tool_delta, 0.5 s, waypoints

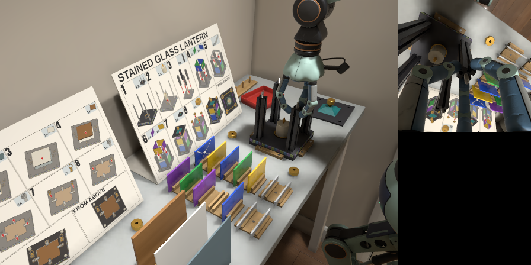R 238 464 743, -2 100 -5, -62 -5 -79, 19, tips 0 -14 145, 17 8 147, -17 9 146. Base. Camera 1396, -2 58 81, 100 3 0

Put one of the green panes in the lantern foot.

R500501501500500500519t500488501i506505500m494504501 B500500500
